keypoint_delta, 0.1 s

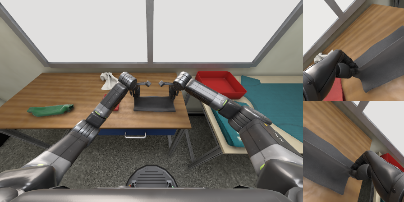R 136 518 492, 0 100 -8, -3 8 100, 0, tips 14 39 125, 17 51 125, 3 48 126, -13 47 122, -28 49 109. L -99 518 493, 0 100 -7, -5 -7 -100, 0, tips 15 -41 125, 22 -50 125, 3 -48 127, -12 -47 122, -28 -49 109. Base. Head 0 49. Camera 1444, 0 76 65, 100 0 0

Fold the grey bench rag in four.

R500520533503495479503498479t504525490i502487495m501493496r500500500l500500500 L501520534498495476498499476t503477490i497513495m502508496r500499500l500499500 B500500500
